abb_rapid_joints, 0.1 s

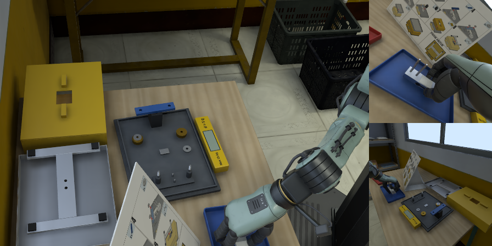R joints -66 2 108 -25 -82 40, 343 415 26, 0 -1 -100, 92 39 0, 24, tips 20 34 148, 31 77 150, 8 77 150, -13 49 74. Torso joints 668. Base. Camera 444 925 951, 8 -67 -74, -98 -20 8
MoveAbsJ [-65.8,1.8,107.9,-24.7,-81.9,40.5], vmax, fine, tool0;
g_MoveTo 23.6;
Set_thumb [19.6,34.3,148.3];
Set_index [31.3,76.8,150.0];
Set_middle [7.7,77.1,149.7];
Set_ring [-13.3,48.6,73.7];
Set_torso [667.7];
Set_base [0.0,0.0,0.0];

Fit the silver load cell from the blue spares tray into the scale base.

MoveAbsJ [-65.8,1.9,108.3,-24.6,-82.3,40.3], vmax, fine, tool0;
g_MoveTo 8.8;
Set_thumb [23.5,69.3,134.5];
Set_index [28.5,58.1,143.8];
Set_middle [6.9,59.3,142.1];
Set_ring [-13.3,49.6,70.7];
